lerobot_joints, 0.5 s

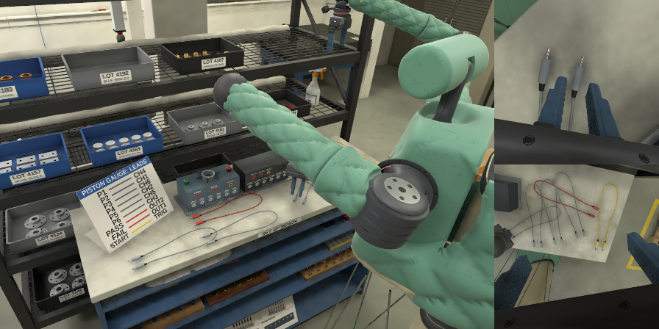R joints 159 75 -135 105 -70 108 -154, 599 -590 552, 0 0 -100, 0 -100 0, 110. L joints 103 -9 -126 104 -76 63 25, 510 -207 32, -7 26 -96, 97 23 -1, 24. Torso joints 786. Camera -20 901 957, 49 -68 -55, -80 -60 3
{"right_j1.pos": 159.3, "right_j2.pos": 75.3, "right_j3.pos": -134.9, "right_j4.pos": 105.1, "right_j5.pos": -70.1, "right_j6.pos": 108.2, "right_j7.pos": -153.5, "right_grip.pos": 100, "left_j1.pos": 103.3, "left_j2.pos": -9.2, "left_j3.pos": -126.3, "left_j4.pos": 103.7, "left_j5.pos": -75.9, "left_j6.pos": 63.3, "left_j7.pos": 24.9, "left_grip.pos": 21, "t1.pos": 786.5}

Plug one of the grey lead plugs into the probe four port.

{"right_j1.pos": 159.3, "right_j2.pos": 75.5, "right_j3.pos": -134.9, "right_j4.pos": 105.4, "right_j5.pos": -70.2, "right_j6.pos": 108.2, "right_j7.pos": -153.4, "right_grip.pos": 100, "left_j1.pos": 98.5, "left_j2.pos": -8.9, "left_j3.pos": -124.8, "left_j4.pos": 101.3, "left_j5.pos": -78.0, "left_j6.pos": 70.6, "left_j7.pos": 25.1, "left_grip.pos": 21, "t1.pos": 789.4}
